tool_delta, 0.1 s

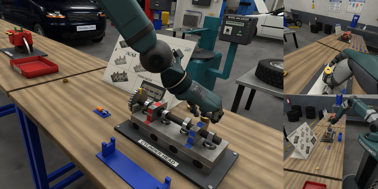R 201 301 483, 29 87 41, 82 0 -58, 20, tips 15 22 124, 15 72 125, 6 43 72. Base. Camera 1279, 3 45 89, 100 -7 0

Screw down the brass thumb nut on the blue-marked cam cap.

R500500500505486489501t500499500i500499500m500501502
